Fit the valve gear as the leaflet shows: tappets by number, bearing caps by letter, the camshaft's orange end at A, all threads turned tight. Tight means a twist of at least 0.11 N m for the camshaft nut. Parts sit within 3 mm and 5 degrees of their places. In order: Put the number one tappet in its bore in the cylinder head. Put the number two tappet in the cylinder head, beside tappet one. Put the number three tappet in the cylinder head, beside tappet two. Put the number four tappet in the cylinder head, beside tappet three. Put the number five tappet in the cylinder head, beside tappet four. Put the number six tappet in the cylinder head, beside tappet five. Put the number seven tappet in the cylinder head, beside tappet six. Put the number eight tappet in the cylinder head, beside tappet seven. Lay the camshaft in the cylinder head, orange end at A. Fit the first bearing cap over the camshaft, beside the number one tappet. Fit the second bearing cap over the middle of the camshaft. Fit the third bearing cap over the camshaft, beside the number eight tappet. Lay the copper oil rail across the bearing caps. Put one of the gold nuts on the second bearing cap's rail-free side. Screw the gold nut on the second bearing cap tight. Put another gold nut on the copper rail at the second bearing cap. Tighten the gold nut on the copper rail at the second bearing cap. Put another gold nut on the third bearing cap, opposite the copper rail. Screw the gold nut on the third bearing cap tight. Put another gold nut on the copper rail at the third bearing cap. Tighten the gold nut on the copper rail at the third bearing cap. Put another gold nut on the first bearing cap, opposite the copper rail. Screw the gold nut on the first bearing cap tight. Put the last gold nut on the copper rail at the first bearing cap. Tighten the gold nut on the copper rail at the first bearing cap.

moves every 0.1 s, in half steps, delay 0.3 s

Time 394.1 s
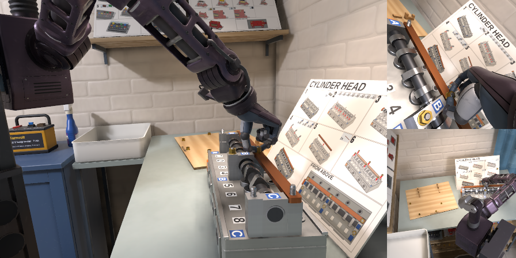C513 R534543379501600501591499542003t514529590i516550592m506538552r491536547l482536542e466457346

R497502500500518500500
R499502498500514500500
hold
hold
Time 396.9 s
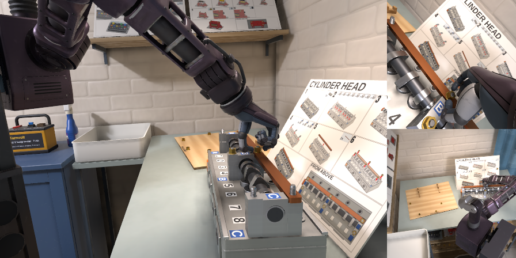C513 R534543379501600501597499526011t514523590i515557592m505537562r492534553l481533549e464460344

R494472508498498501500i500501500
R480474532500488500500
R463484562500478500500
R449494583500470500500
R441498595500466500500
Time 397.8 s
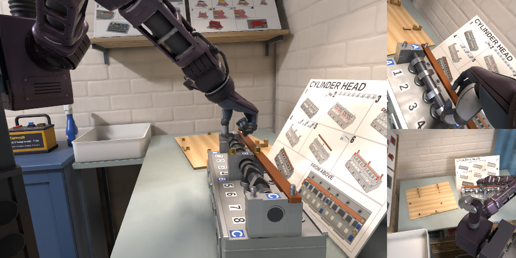C513 R524538394501600500590499545014t514521590i514558592m505536562r492534555l482533550e463458344

R452506606501464502500
R463508610500464500500
R480514612500462500500
R493518614500462500500
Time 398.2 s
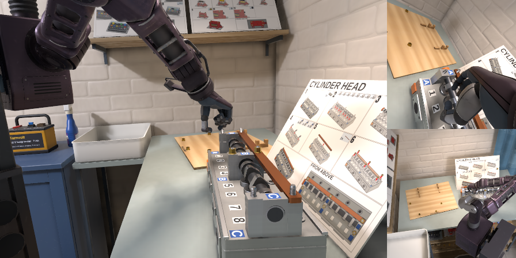C513 R512538414501600500575499566014t514521590i514558592m505536562r492534555l482533550e468462346

R503520614500464500500
R507520613500464500500
R510522613500464500500
R512524612500464500500
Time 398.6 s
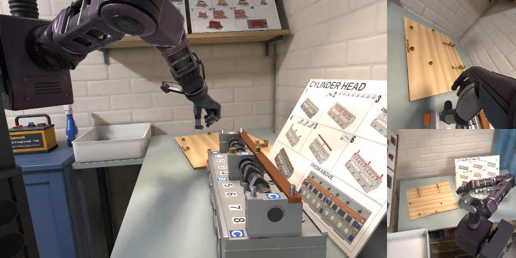C513 R508541437500600500554500584014t514521590i514558592m505536562r492534555l482533550e482473356

R511530605502466499500e536554592
R509538593502468499500
R507548572502474499500
R504558546502482499500
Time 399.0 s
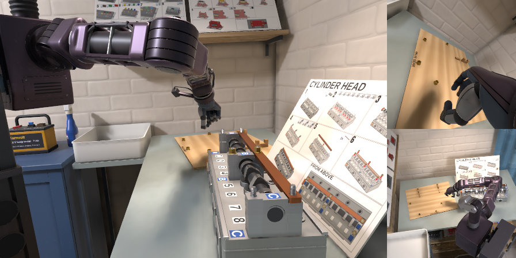C513 R510546460500600499531501595014t514521590i514558592m505536562r492534555l482533550e493489374

R502558524
R500552513
R499540506
R498530501499500498500
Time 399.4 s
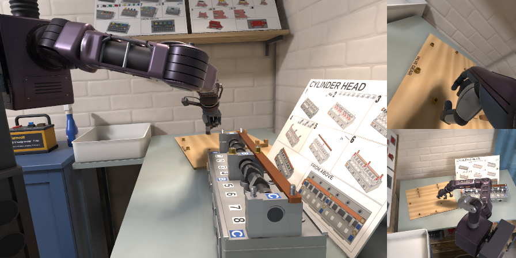C513 R512556476499600500512500599014t514521590i514558592m505536562r492534555l482533550e497498389

R497516500
hold
hold
hold
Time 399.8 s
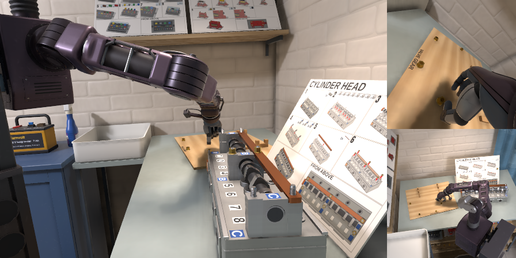C513 R512565478500600500511500599014t514521590i514558592m505536562r492534555l482533550e497502392

hold
hold
R497496500
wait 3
R498508501
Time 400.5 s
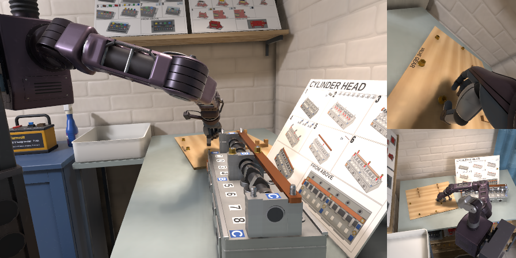C513 R512565478500600500511500599014t514521590i514558592m505536562r492534555l482533550e496502392

R498518501501500502500
R497522500
R497520500
R497518500
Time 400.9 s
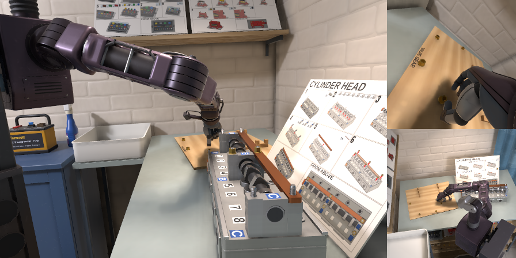C513 R512566478500600500511500599014t514521590i514558592m505536562r492534555l482533550e496502392

R498518501
R498516501
R498510501
R497504500
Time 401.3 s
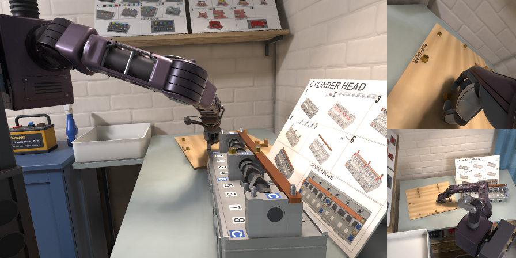C513 R512571478499600500511500599014t514521590i514558592m505536562r492534555l482533550e496504393

hold
hold
hold
Rt501505500i501495500
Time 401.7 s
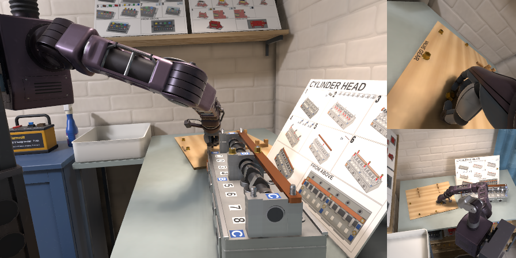C513 R512573478499600500511500599014t514521590i514558592m505536562r492534555l482533550e496506394

hold
Ri500495500
Ri500495500
Rt500501500i500495500
Rt500497500i501495500
Ri501495500
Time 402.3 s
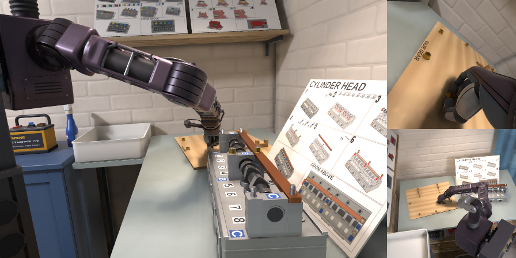C513 R512573478499600500511500599007t515525590i515553592m505536562r492534555l482533550e496506394

Rt500501499i500498498
Rt500505498i500497497m500500498r500500498l500500498
Rt501508497i501496496m500500497
R498490501497500500500i501494497r500500497
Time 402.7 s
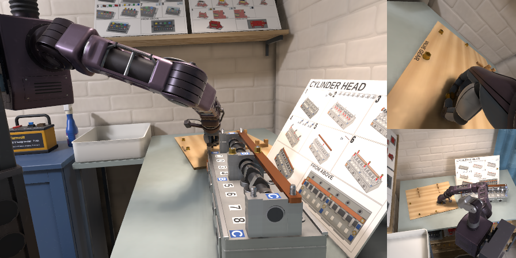C513 R512573478499600500511500599006t515524590i516548592m505536562r492534555l482533550e496506394

R498472501490500500500i501492496m500500497l501500498
R498448501486500501500i501492496m500500497r500500498
R497426503486500501500t500506497r500500498l501500498
R498408501486500501500m500500497r500500498l500500498
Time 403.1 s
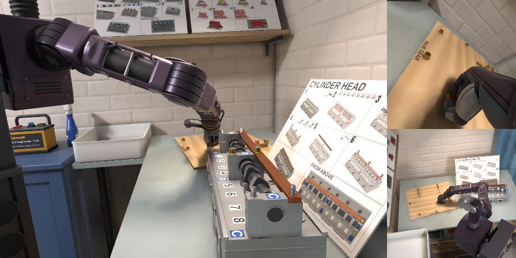C513 R512572478499600500511500599005t515525590i515549592m505536560r492534553l482533548e496505394

R500394497483502501500
R505392481484510503500m500500498r500500498l500500498
R513404453484518503500m500500498r500500498
R522428425484524503500
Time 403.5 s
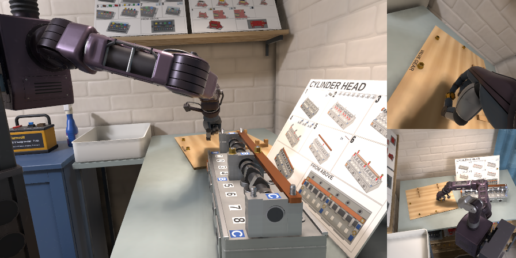C513 R512558477499599490511510599005t515525590i515549592m505537557r492534551l483533546e498500395

R528452405484528505500
R529470393484528505500m500501499r500501499l500501499
R531480389484528505500
R532482391485528507500
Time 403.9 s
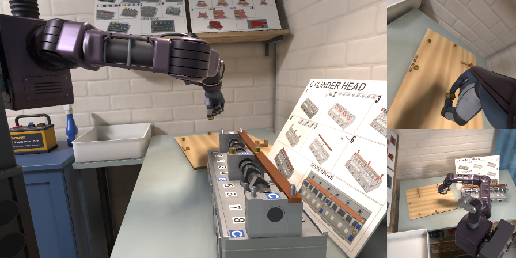C513 R515539468496598479522521595005t515525590i515549592m505537554r492534549l482533544e499491390

R533482392485528507500
R532482391487526506500
R532484388491526505500t499506497r499501499l500501499
R532484388497528503500
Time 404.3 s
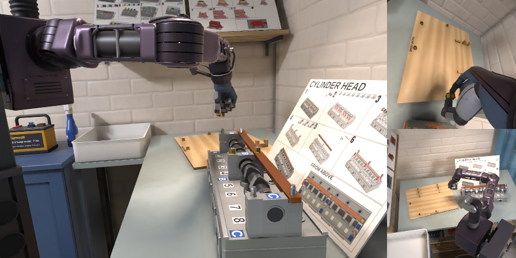C513 R521534446486595471539532586006t515525590i515549592m505538553r492534548l482534543e495485376

R531482389498528501500
R524484390499528498500e459474443
R516486386500526497500
R506490384503528495500
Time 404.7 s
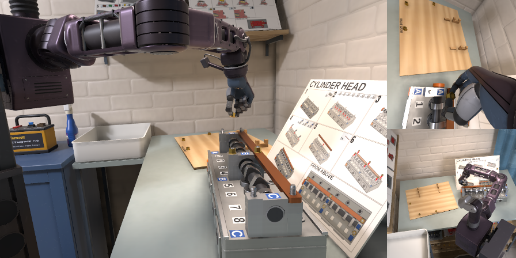C513 R528531423477592469554538575005t515525590i515549592m505538553r491535547l482535543e488478364

R495494383506528492500
R486496385507526489500
R480496384508526488500
R477498384508528488500
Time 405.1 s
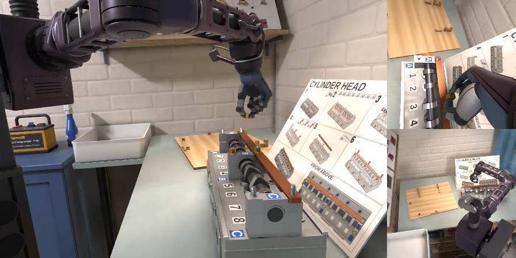C513 R532528399473593476568536563005t514525590i515549592m505538553r491535547l482535542e478472352

R476498385507528486500e419494458
R477498387506528485500
R477500387504528486500
R478500388504526486500
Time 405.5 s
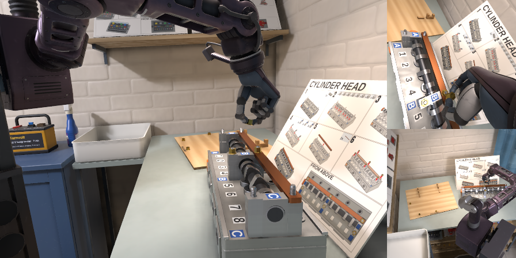C513 R529528375477596486582527550005t514525590i515549592m505538553r491535547l482535542e461466341

R478500394504524486500
R480504403504524486500
R481512417504522486500
R485524437501516486500
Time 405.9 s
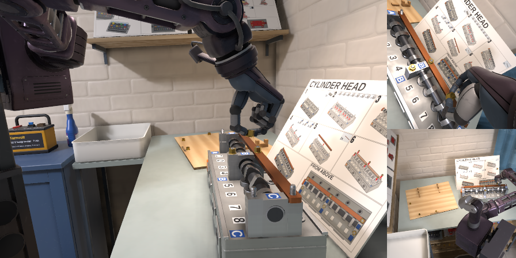C513 R524528351485599494593516534005t514525590i515549592m505538553r491535547l482535542e446467334

R490536459501510486500
R495538478501504489500
R498532491
R498522501
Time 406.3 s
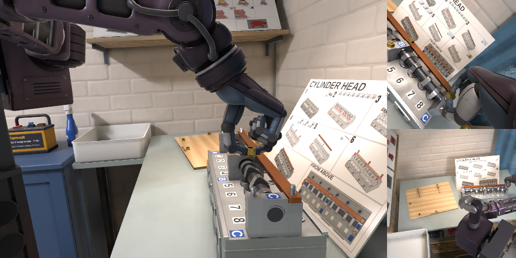C513 R521531333495600499598506520005t514525590i515549592m505538553r491535547l482535542e436472331

R499510506499500498500
hold
hold
hold
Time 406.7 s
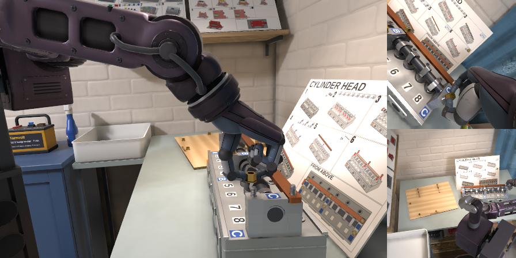C513 R520537330499600500598501518005t514525590i515549592m505538553r491535547l482535542e434477331

hold
R501498504
hold
R501500504
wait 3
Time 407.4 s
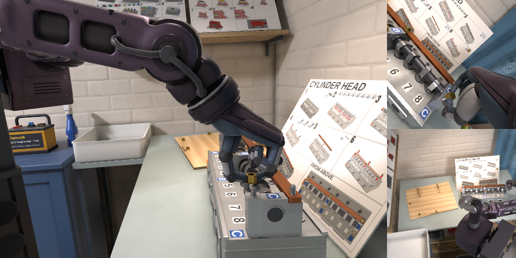C513 R521538330500600500598500518005t514525590i515549592m505538553r491535547l482535542e434477331

R501498504503500500500
R504500505506500501500
R505504503506500498500
R503508503
R500510503
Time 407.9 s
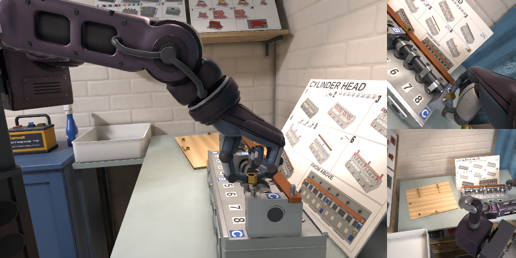C513 R521538330500600501598500518005t514525590i515549592m505538553r491535547l482535542e434477331

R500512503
R500512503
R500510503
hold
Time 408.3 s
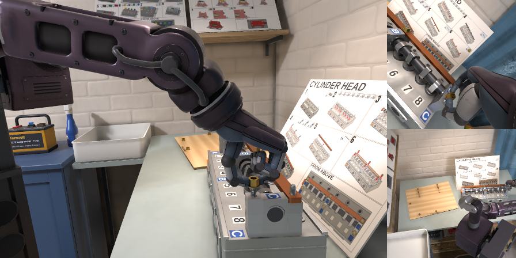C513 R521540331501600503598498518005t514525590i515549592m505538553r491535547l482535542e434480331

Rt500507498i501493497r500501500
R498500504
hold
hold
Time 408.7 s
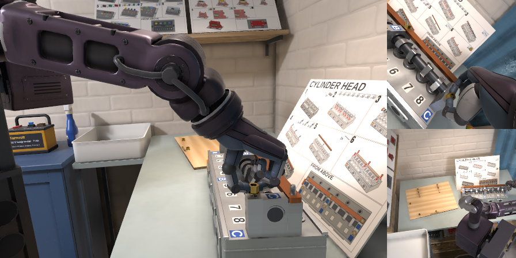C513 R522542330501600503598498518004t514526590i515548591m505538553r491535547l482535542e435481331

Rt501503498i501496498
Rt500499500i500499500
Rt500498500i500502500
Rt499495501i499504500
Rt499495500i499505500
Rt500497500
Rt501501500i500504500m500499504r500500502l500499501
Rm500500505r500499503l500498504
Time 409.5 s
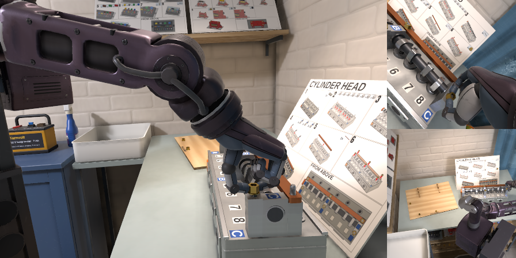C513 R521542331501600503598498518007t513524590i515549591m505538553r491536547l482535542e434481331

R498496501498500501500i500502500m500500505r500497504l500499503
R497496500494500502500m500500505r500498505l501499505
R498496501493500504500m500500504r500500503
Rm500500503r500500503l500500502
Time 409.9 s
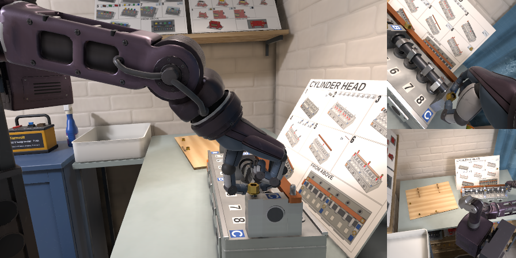C513 R521542331501600503598498518011t514522591i515555592m505537556r491536548l481534544e434481331

R500498503m500500502l500500501
Rr500500502l500500501
hold
Rt501505500i501495500l501499501
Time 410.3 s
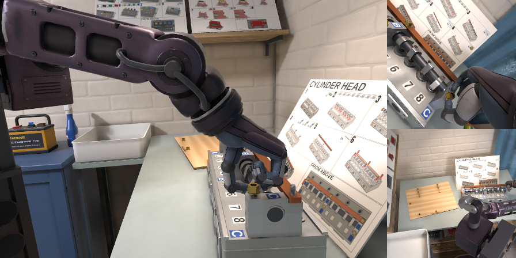C513 R521541330499600500598501518011t514523591i515555592m505537561r491534553l482533548e435479331

Rr500500501
Ri500495500
Rt500502500i500495500
Rt500497500i500495500
Rt500499499i500498499
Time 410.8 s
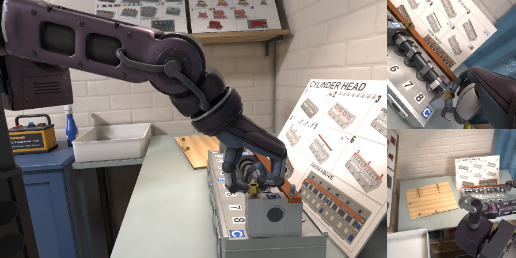C513 R521541330499600500598501518006t514526591i515552592m505537562r491534555l482533550e435479331

Rt501502498i501496497m500500498r500500498l500501499
Rt500504498i501496497m500500497l500500498
Rt500505498i501494497r500500497l501500498
Rm500500497l501500498
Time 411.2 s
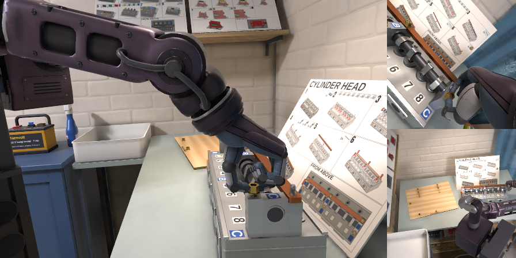C513 R521541330499600500598501518005t514525591i515549593m505537562r492534556l482532550e435479331

Rr500500498l501500498
Rm500500497r500500498l500500498
Rr500500498l500500498
Rt501504499m500500497r500500498l500500498
hold
Rm500500498r500500498l500501498
hold
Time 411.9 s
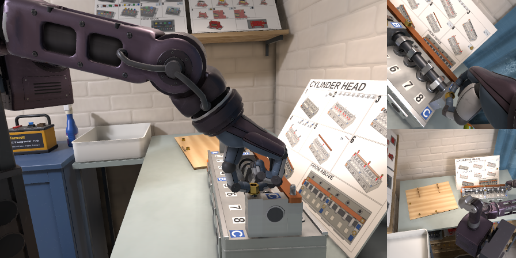C513 R521541330499600500598501518004t514527590i515549592m505537556r492534551l482533546e435479331

Rm500501498r500501498
hold
hold
hold
hold
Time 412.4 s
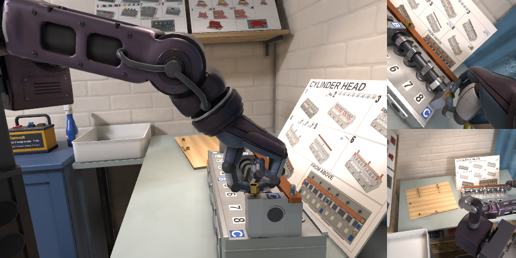C513 R521541330499600500598501518004t515527590i515549592m505537553r492534548l482534543e435479331

hold
Rt500502499i500498499m500500501r500500501l500500501
Rt500498500i500504500m500500502r500500502
Rt499497500i501505500l500499502
Rt496498500i504503500m500500502r500499502
Rt493499500i507500500m500500502r500499502l501500502
Rt491501500i508497500
Rt494502500i506496500m500500502
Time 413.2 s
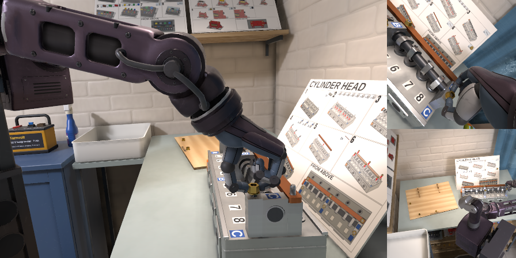C513 R521541330499600500598501518008t514525590i516553592m505538554r492534550l482533545e435479331

Rt498505499i501495499r500500501l500500501
Rt503507499i497493498
Rt505509498i495492497r500500501
Rt506505499i496494498
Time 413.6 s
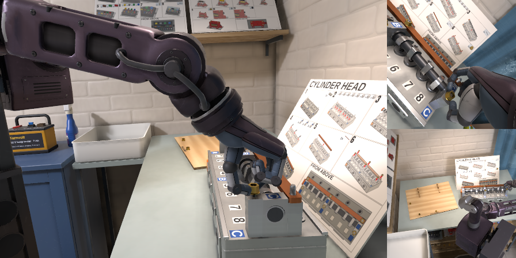C513 R521541330499600500598501518005t505526590i524550592m505538557r492533551l483534546e435479331

Rm500500501
Rt506505498l500500501
Rt506505498i497494497r500500501
Rt506505497i496495496
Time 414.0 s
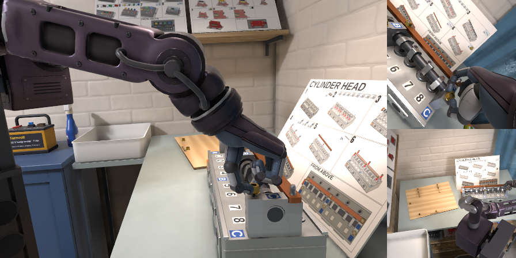C513 R521541330499600500598501518001t507529590i522548592m505538557r492533552l482533547e435479331

Rt506505497
Rt506506497i496494497
hold
Rt504506497
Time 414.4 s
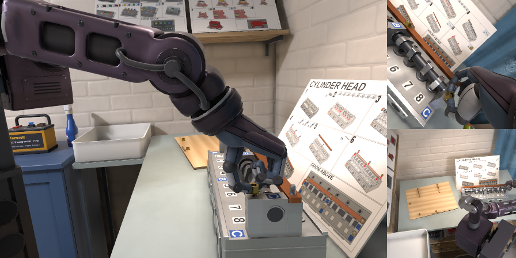C513 R521541330499600500598501518003t511528591i519549593m505538558r492533553l482533548e435479331

Rt501499500i499501500
Rt501497499i499504499
Rt500497499i499505499
Rt498498500i502503500
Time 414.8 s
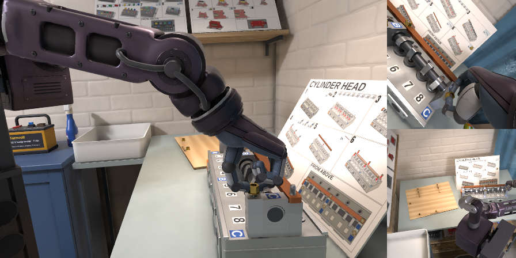C513 R521541330499600500598501518003t516528590i515549593m505538558r492533553l482533548e435479331

Rt493499500i506501500
Rt490501500i509498500
Rt490502500i508496500
Rt496504500i504495499
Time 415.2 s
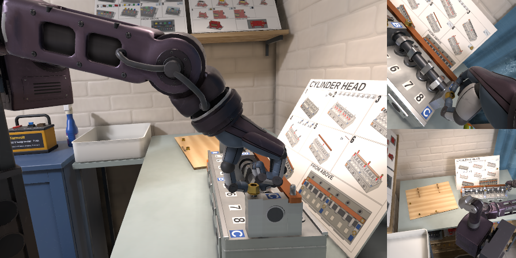C513 R521541330499600500598501518008t515525590i516554592m505538558r492533553l482533548e435479331

Rt501506499i498493498
Rt505508498i495492497
Rt506506499i495493498
Rt506505499
